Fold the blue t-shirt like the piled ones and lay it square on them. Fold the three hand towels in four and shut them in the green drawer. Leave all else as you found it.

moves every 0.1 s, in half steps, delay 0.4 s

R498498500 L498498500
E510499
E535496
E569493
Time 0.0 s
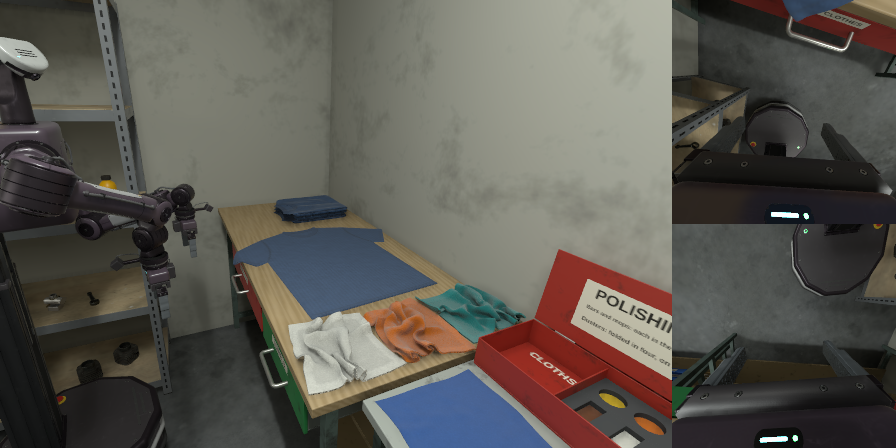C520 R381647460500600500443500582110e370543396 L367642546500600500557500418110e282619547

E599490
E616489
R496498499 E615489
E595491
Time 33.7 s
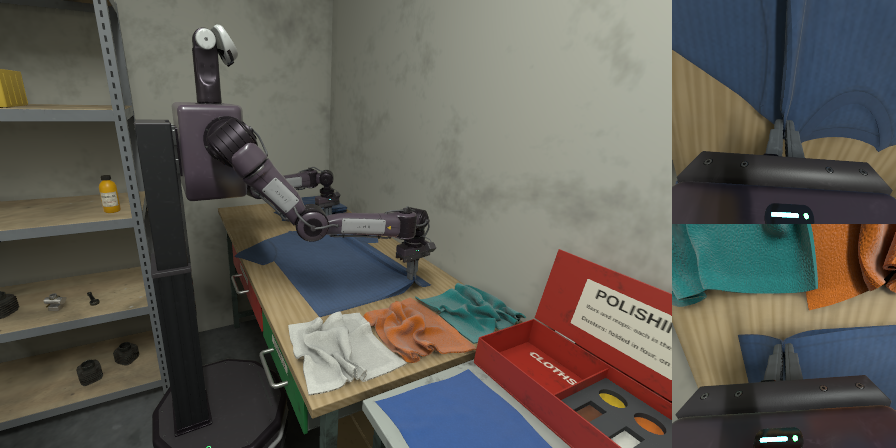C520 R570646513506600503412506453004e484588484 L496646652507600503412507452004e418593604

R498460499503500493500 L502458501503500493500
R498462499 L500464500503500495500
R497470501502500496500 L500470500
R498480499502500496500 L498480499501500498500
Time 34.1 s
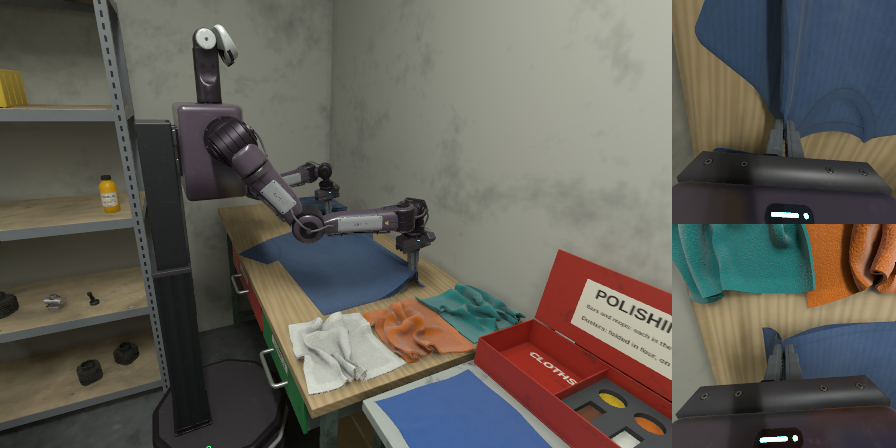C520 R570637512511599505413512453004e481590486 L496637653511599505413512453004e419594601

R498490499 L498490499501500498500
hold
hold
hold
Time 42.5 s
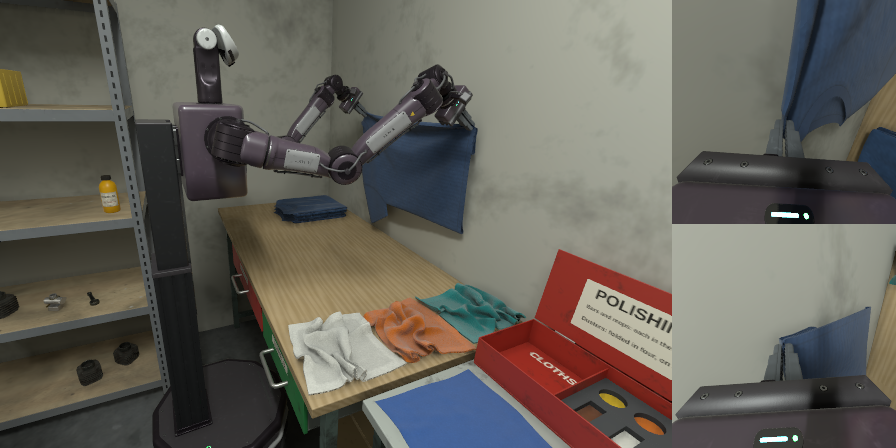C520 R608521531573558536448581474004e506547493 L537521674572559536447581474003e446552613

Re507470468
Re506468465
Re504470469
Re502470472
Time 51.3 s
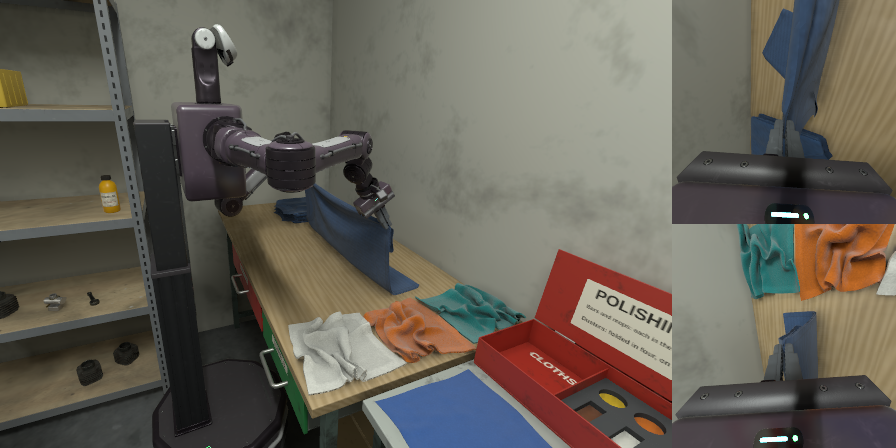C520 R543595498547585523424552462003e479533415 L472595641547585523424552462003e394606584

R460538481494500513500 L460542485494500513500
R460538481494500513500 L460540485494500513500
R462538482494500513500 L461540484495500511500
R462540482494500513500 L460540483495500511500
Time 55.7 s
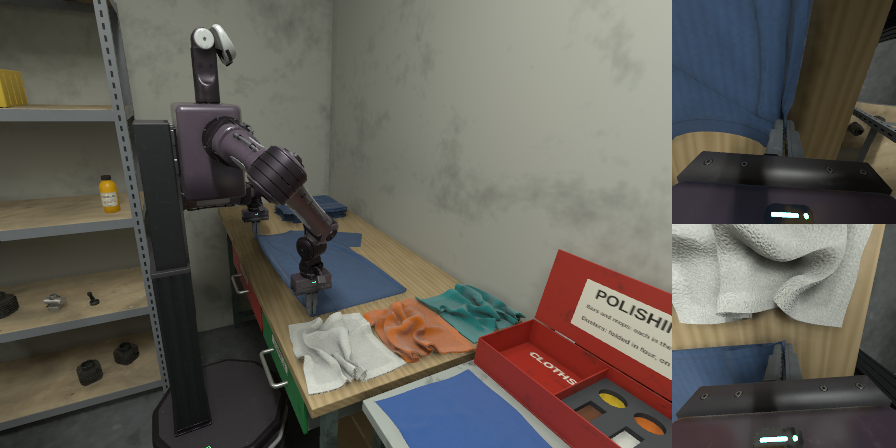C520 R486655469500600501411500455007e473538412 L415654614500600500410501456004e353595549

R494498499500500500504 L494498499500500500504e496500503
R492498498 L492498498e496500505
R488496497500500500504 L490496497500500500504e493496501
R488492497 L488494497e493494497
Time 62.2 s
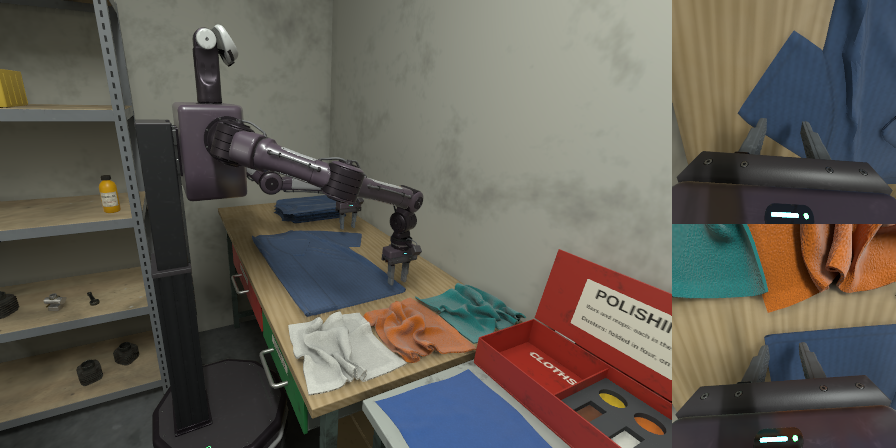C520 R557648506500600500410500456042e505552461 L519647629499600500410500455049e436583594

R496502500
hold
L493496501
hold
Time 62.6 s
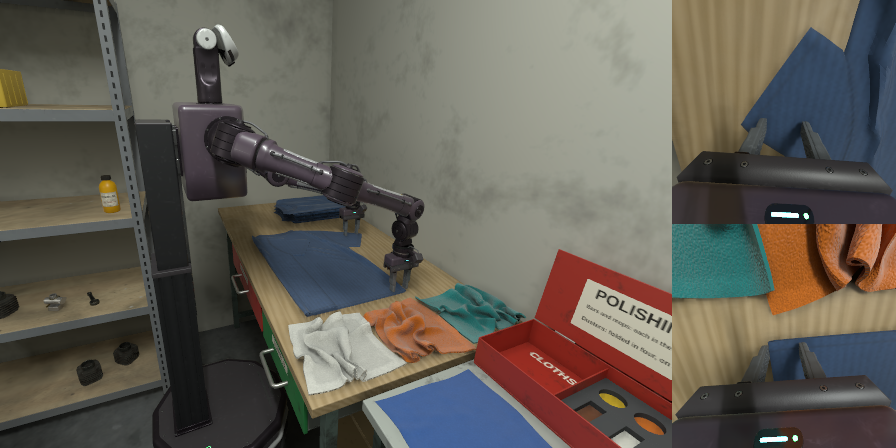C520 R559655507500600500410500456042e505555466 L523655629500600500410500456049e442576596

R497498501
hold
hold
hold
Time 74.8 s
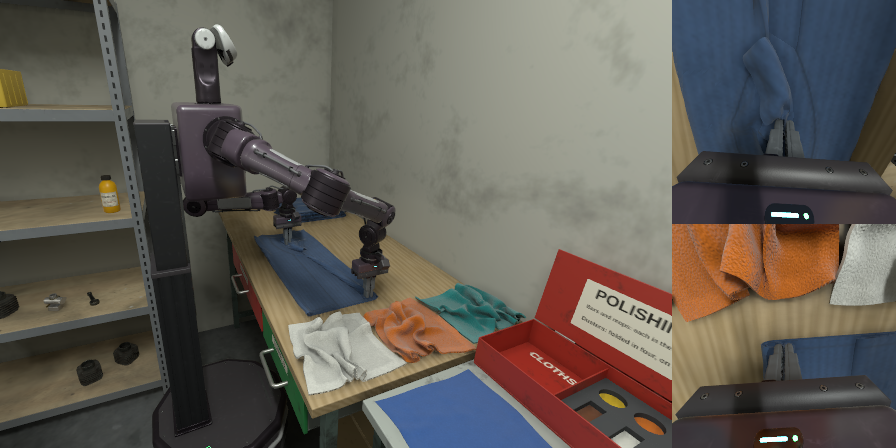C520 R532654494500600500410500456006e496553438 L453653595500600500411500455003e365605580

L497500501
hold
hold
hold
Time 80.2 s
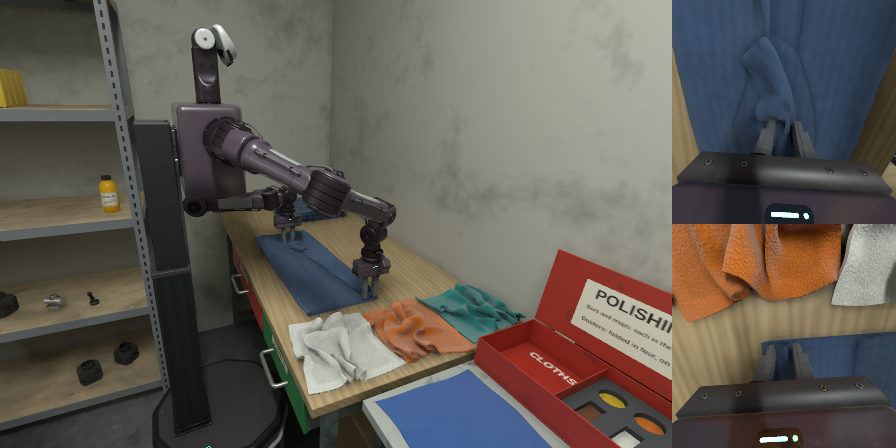C520 R532654494499600500410499456023e496553438 L453653595500600500411500455024e366605579

L499498502
R497496501 L498498499
R492496498 L495496497
R488494497500500500504 L488496497501500498504
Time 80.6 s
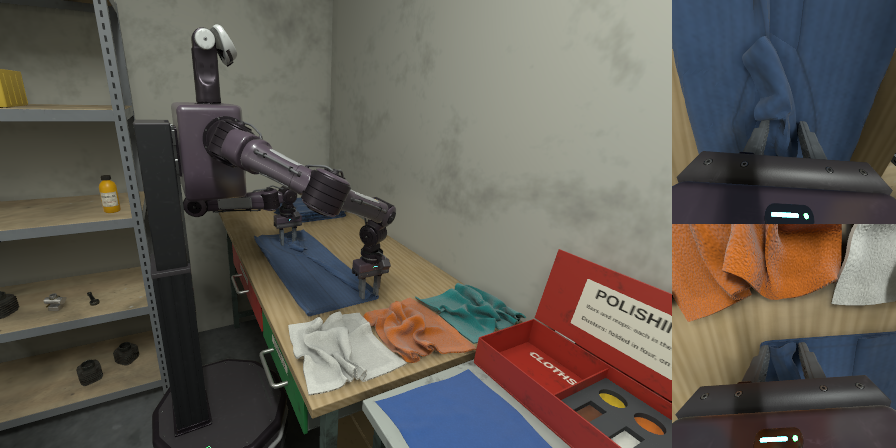C520 R532654494500600500410500455041e496553438 L453653595500600500411500455041e366605579

R481492493 L481494493
R478490491 L478490491
R478488491 L478488491
R478486491 L478488491
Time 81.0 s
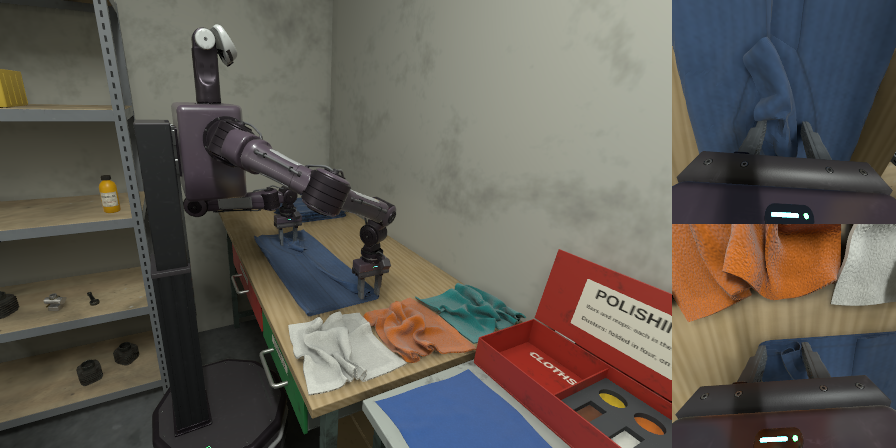C520 R532654494500600500410500455049e495552438 L453653594500600500411500455049e366605579

R479486492 L479488492
R481484493 L479484492
R481478493 L481480493
R483476494 L483478494
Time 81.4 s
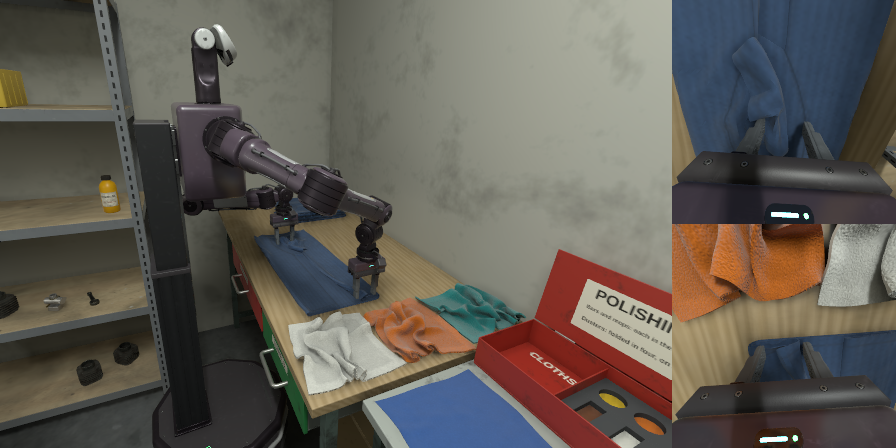C520 R528652492500600500410500455053e494551434 L449651593501600500411501455053e361604580

R487476496 L487478496
R492474498 L490476497
R496474500 L496476500
R498474499 L497474501
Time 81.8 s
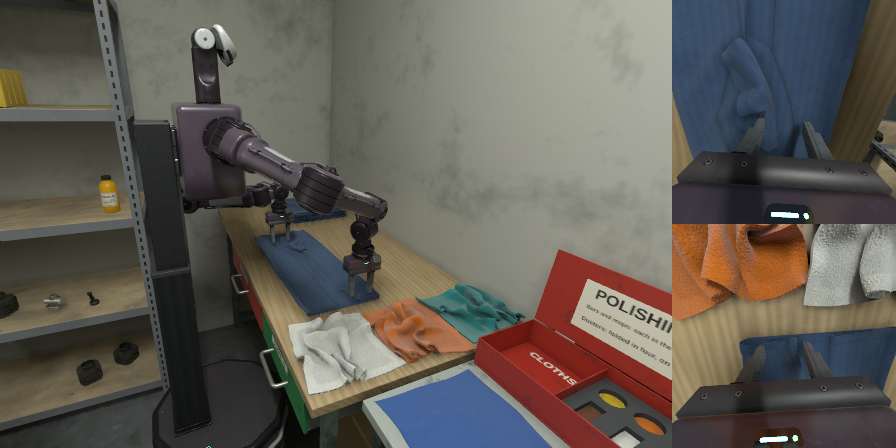C520 R524648490500600500410500455053e492549431 L446648591501600500411501455053e357602581

R498472499 L497472501
R497470501 L497472501e512502517
R496472503e503486499 L497476501
R497478501 L499480502
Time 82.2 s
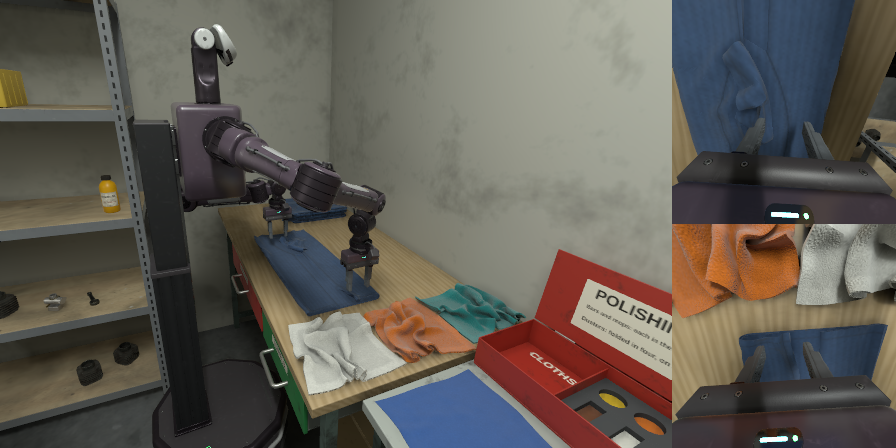C520 R522643489500600500411500455053e491547429 L444643590501600500411500455053e356602583

R497486501 L497488501
hold
L498498499
hold
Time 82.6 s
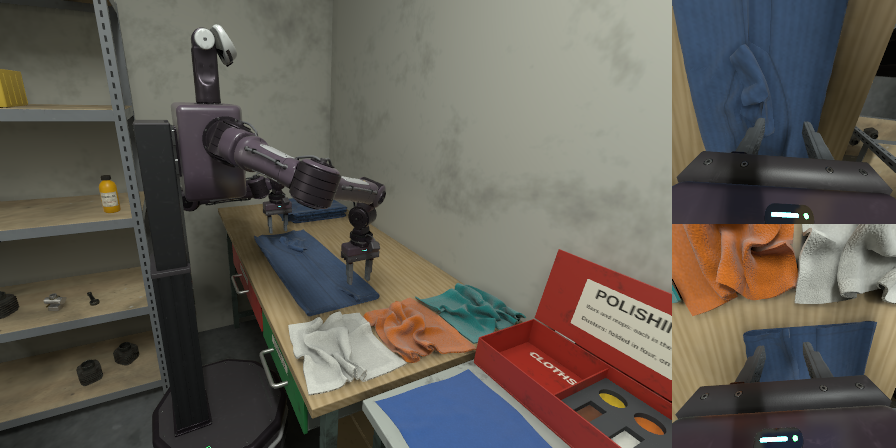C520 R522637489500600500410500455053e490545428 L444637590501600500411501455053e357602587

hold
hold
R499500502
L497500501
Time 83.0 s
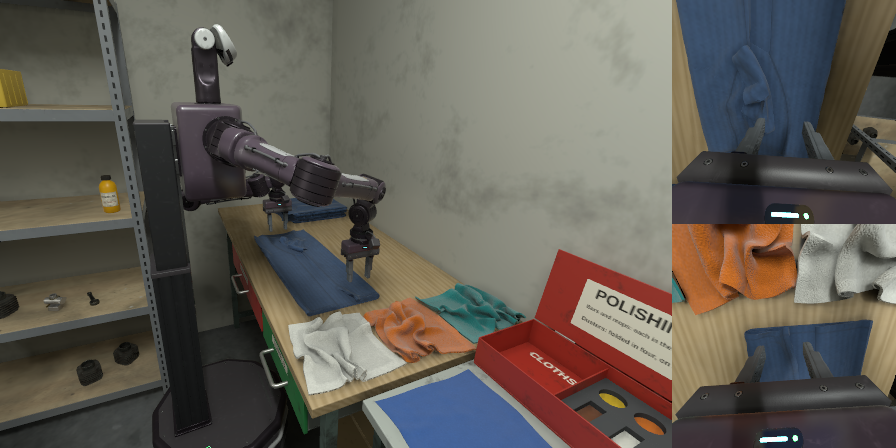C520 R522636489500600500410500455053e490544427 L444635590500600500411500455053e357602587

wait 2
B499498501
B497493505
B493485511
B489477518
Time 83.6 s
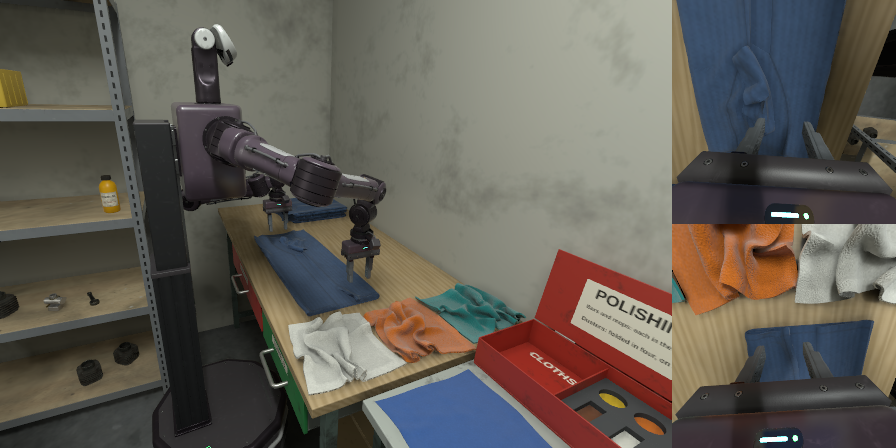C520 R523636489499600500410500455053e490544428 L444635590500600500411500455053e357602587

B486469523
B483462527
B481456532
B479451536
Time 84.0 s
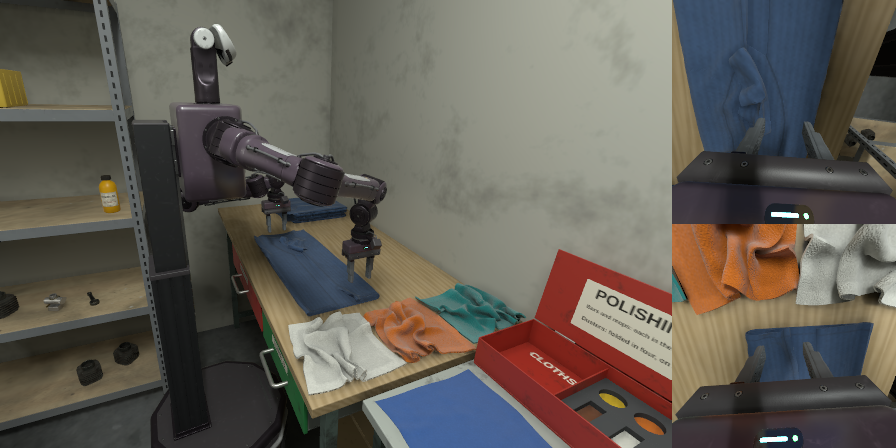C520 R523636488500600500412499453053e492544426 L442636587500600500412500453053e356602583

B477446540
B475442542
B474440544
B474439545
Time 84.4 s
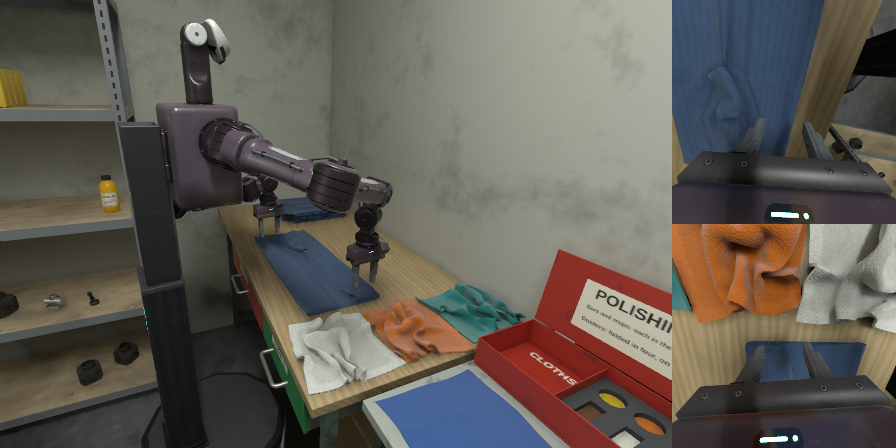C520 R527636480500600500416500446053e500544417 L437635571501600500416500445053e352602563

B474438545
B474438545
B475440544
B476444542
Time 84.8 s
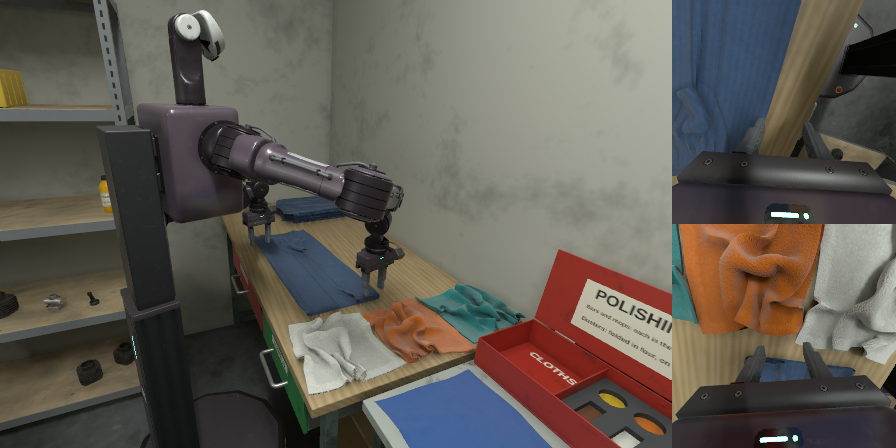C520 R533636470500600500424500435053e515544404 L432635549501600500424500435053e349602530

B477448539
B479452535
B481457531
B484463527
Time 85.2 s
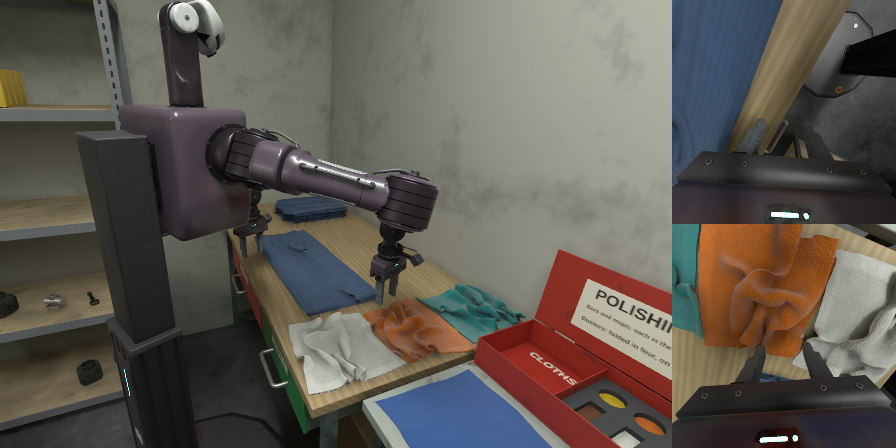C520 R541636461499600500433500425053e532544393 L431635525500600500434500425053e351602494

B487471522
B490478516
B493486510
B497494505
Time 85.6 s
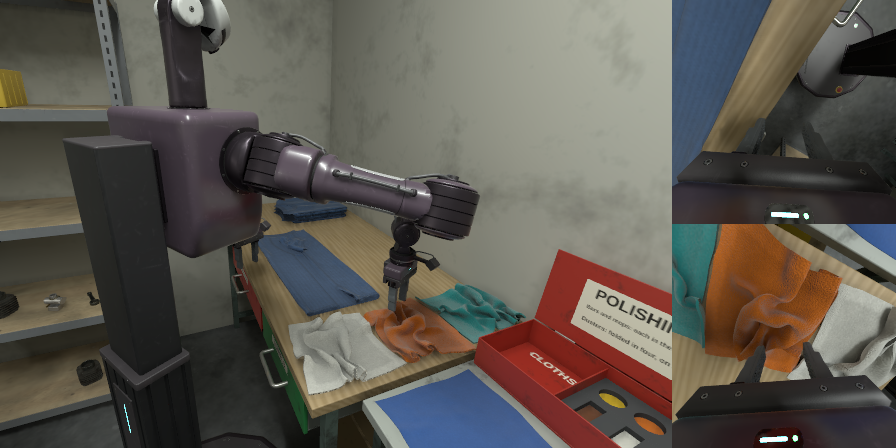C520 R548636454499600500442500419053e547544386 L431635506500600500442500419053e355602466

hold
hold
hold
hold
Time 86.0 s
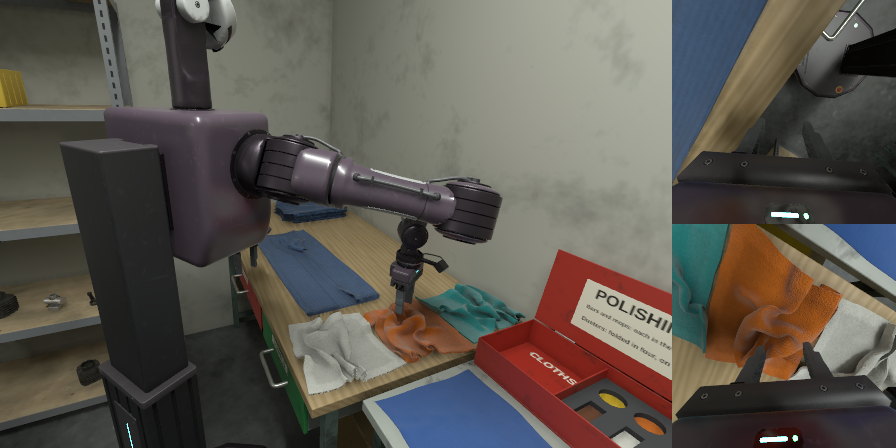C520 R551636452499600500445500416053e554544383 L432635499500600500446500416053e359602453

hold
hold
hold
hold
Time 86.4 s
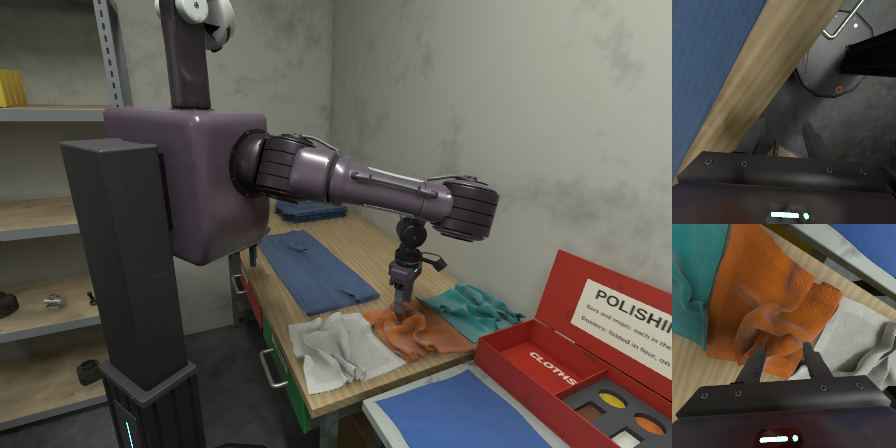C520 R551636452500600500445500416053e554544383 L432636499500600500446500416053e358602453

hold
L500498500
L506498501502500499500
L514498503505500497500
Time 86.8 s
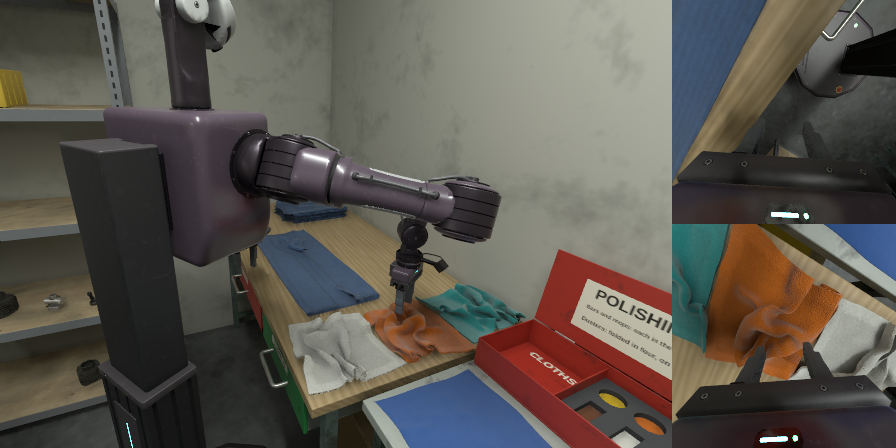C520 R551636452499600500445500416053e554544382 L432635499500600500446500416053e358602453

L524494508508498494500
L534492511510498493500e518508509
L544490512511498491500e526510509
L557486513513496487500e527510515
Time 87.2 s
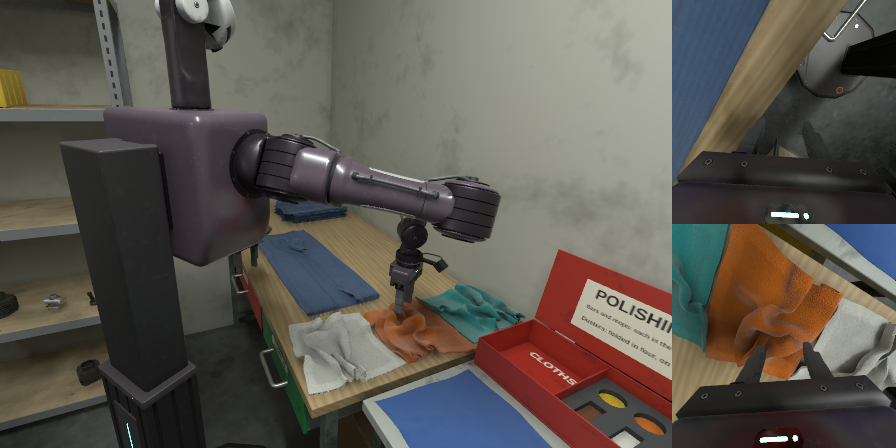C520 R551636452499600500445500416053e554544383 L433635499501600501446501416053e359602453

L567482513514496486500e529508522
L576476509517498482500e533508524
L587470507516498477500e535508527
L597464500515498473500e540508531
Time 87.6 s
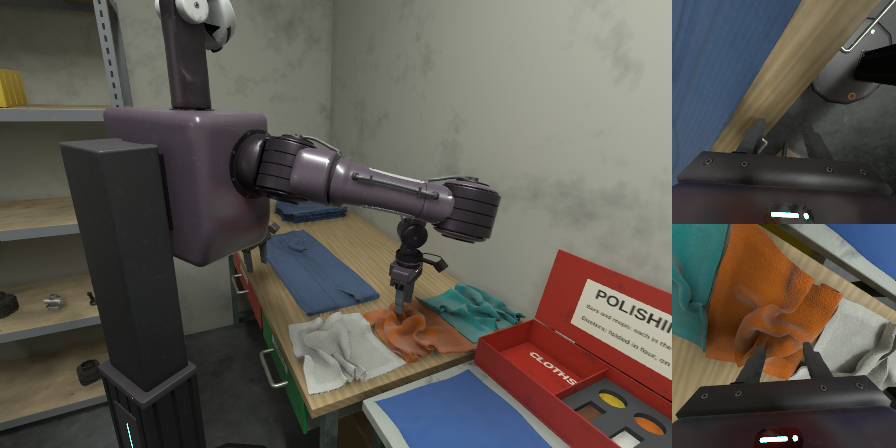C520 R551636452499600500445500416053e554544383 L442634502507599509448511416053e362603456

L604458493516500470500e543506531
L611454483514502467500e547504534
L615446471510504464500e551502536
L618442457506508462500e553500536
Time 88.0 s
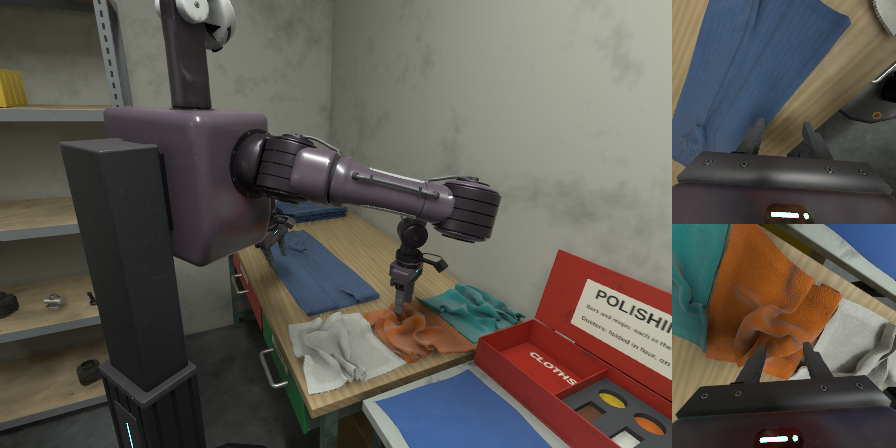C520 R551636452499600500445500416053e554544382 L461628504520596521452529417053e368605462

L617440441504510459500e554496538
L612440423499514460500e554492541
L601444406494518463500e554488541
L596448385487524463500e562482545
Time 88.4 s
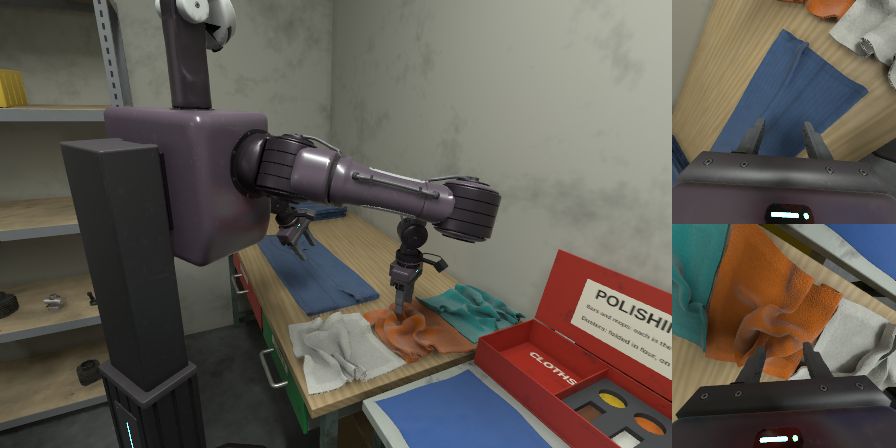C520 R551636452499600500445500416053e554544382 L486617500543585530460547421053e378605471

L576460379481526472500e559478542
L554474379477524480500e556476537
L536488382474524486500e553472539
L520504390472522495500e551468540
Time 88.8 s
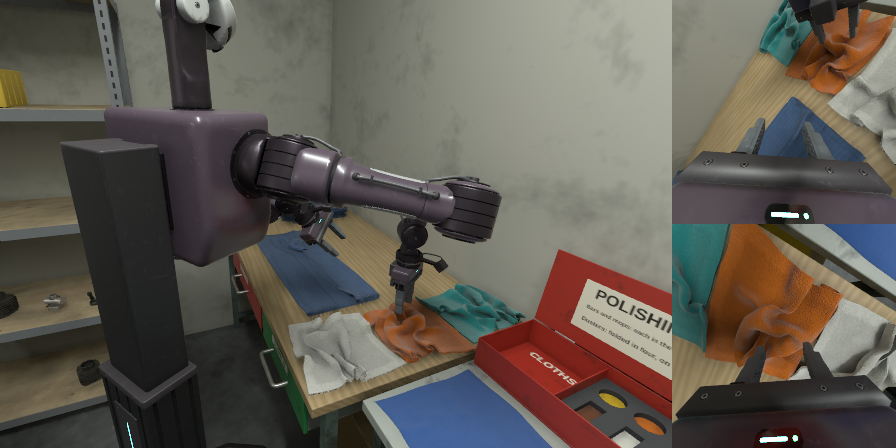C520 R551636452500600500445500416053e554544382 L510605483568570523467557425053e389603481

L505518400471518503500e550462539
L492530416470514513500e547458538
L484538433470508520500e546454536
L477544451471502524500e543454536
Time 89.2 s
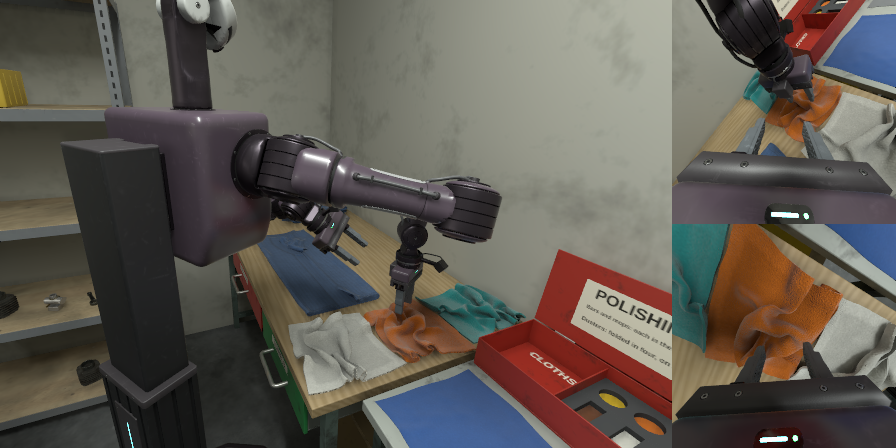C520 R551636452499600500445500416053e554544382 L522601458579562499461549422053e401597492

L469550465472496531500e541452533
L466552482475490534500e539450529
L463552496480486535500e537448526
L461554510485482539500e536448524
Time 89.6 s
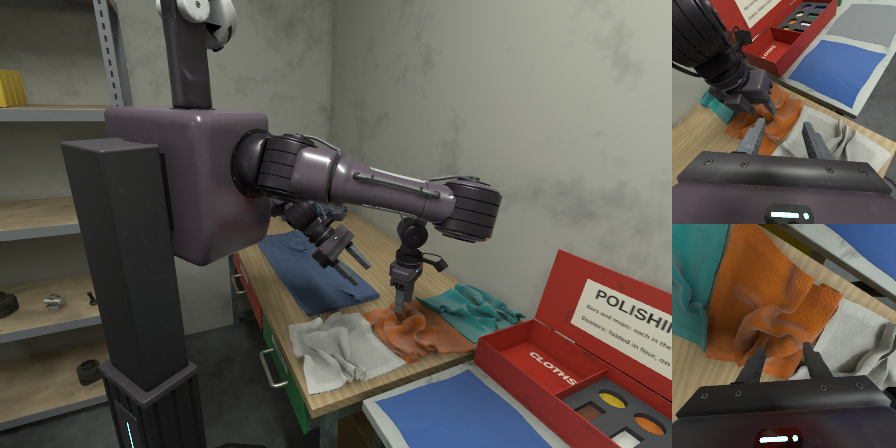C520 R551636452499600500445500416053e554544383 L521609441571567479451526417053e411588500

L460550522488476539500e533448521
L459546532491472540500e529448519
L460542541494470538500e527448515
L460538548498468537500e523452513
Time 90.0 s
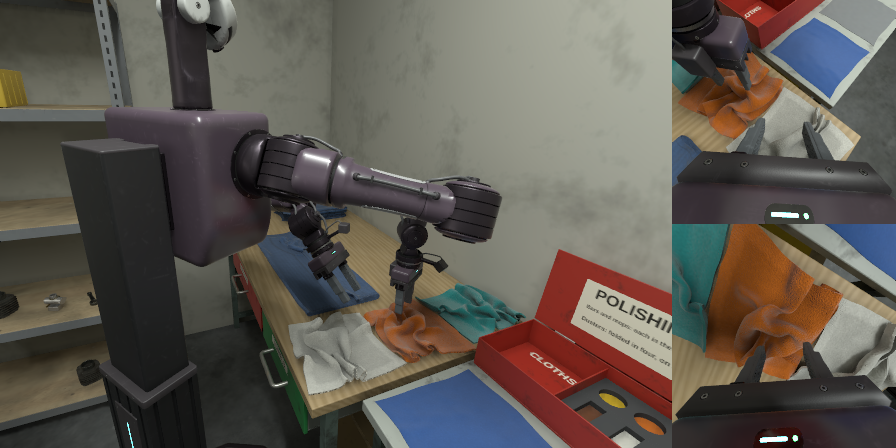C520 R551636452499600500445500416053e554544382 L514621438555579472455499411053e419578507

L459532554502466535500e522452512
L461526557504464531500e519452511
L462520559506464530500e517458508
L466514557506466527500e517462503
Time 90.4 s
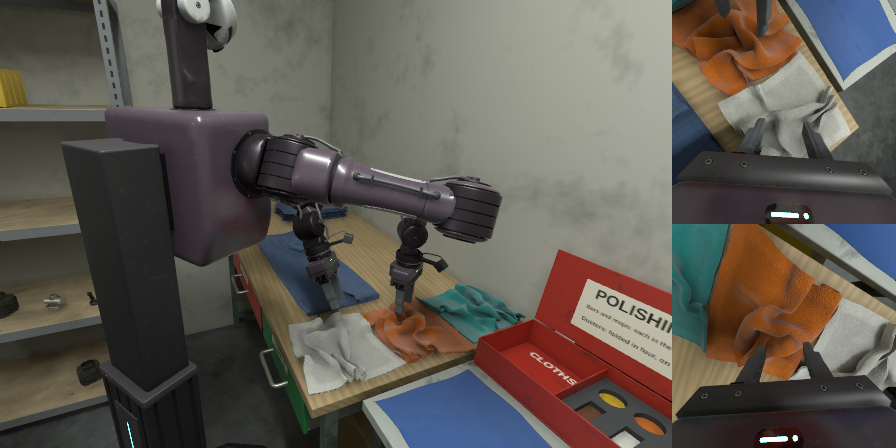C520 R551636452499600500445500416053e554544382 L506631446536590476478483404053e425567512

L469510554508468523500e514466503
L472506552509470520500e513470501
L474502547508472516500e511470502
L477498542509474513500e510472501
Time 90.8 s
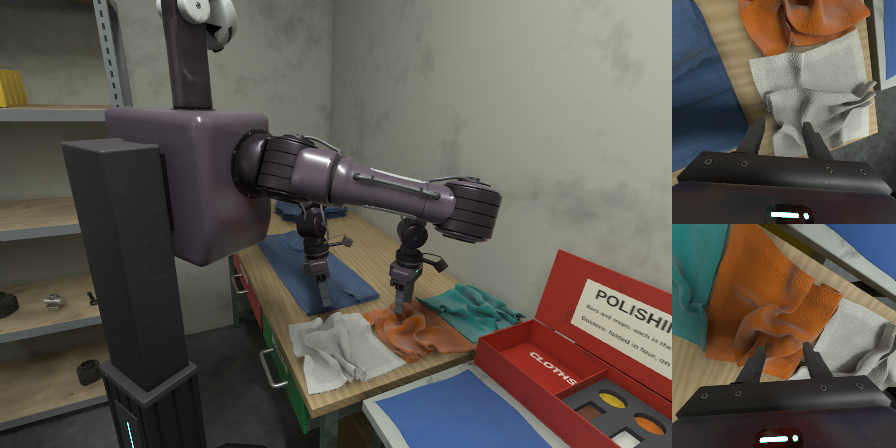C520 R551636452499600500445500416053e554544382 L497636458518597486508484402053e429557514

L480498535508478512500e509478499
L485498527506484508500e509486496
L487498521504488507500e506490498
L490498514503492505500e506490498
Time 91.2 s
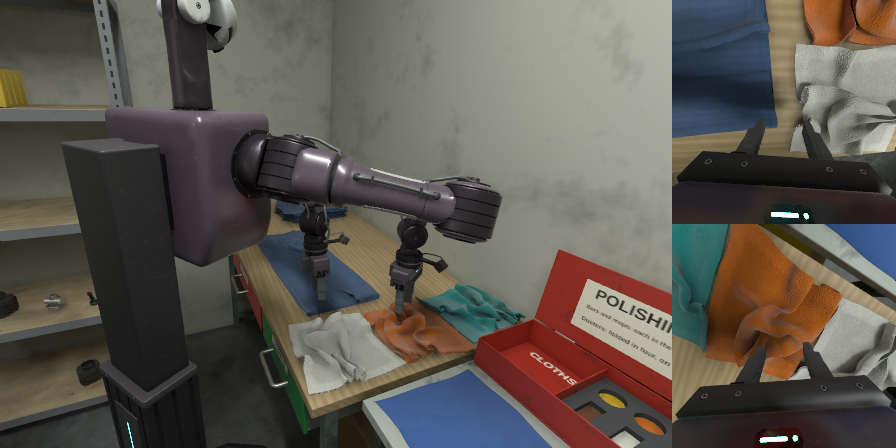C520 R551636452499600500445500416053e554544382 L492638469506600495532493406053e431550515

L494498506503496501500e505498497
Le502498499
hold
L497498499500500500500
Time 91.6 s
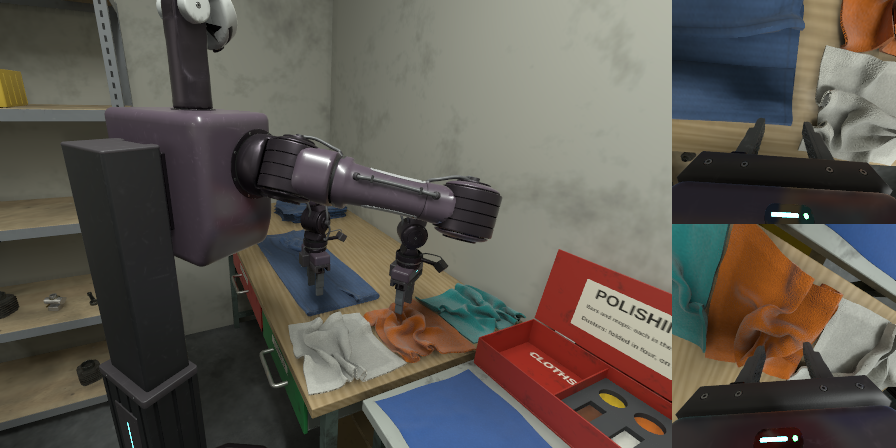C520 R551636452499600500445500416053e554544382 L489638475500600499543499410053e432546516

L497498499
hold
R496498505500496500500 L497500499
R492498513500492500500 Le505494497
R489498519500488500500 L497502499
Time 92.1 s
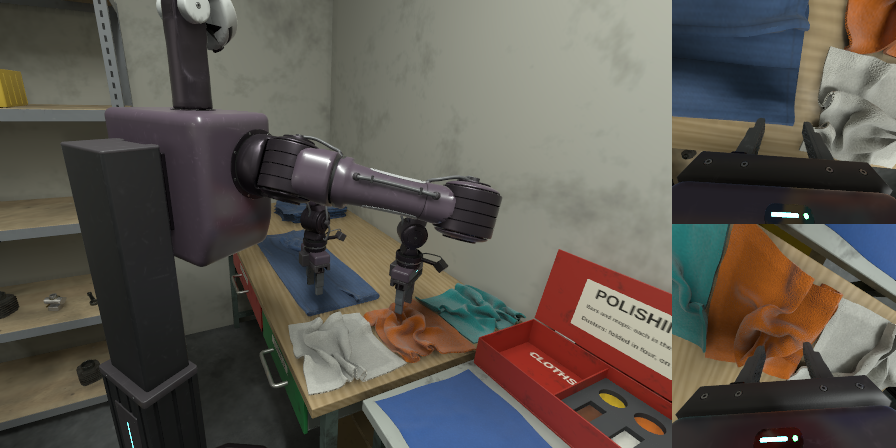C520 R551636452499600500445500416053e554544382 L489637476500600500545500410053e432545516

R487498528500482500500 L497502499
R485498534500478500500 L496504501
R482498541502476499496 L497504499500500500496
R480498542502472499500e503500548 L497506499
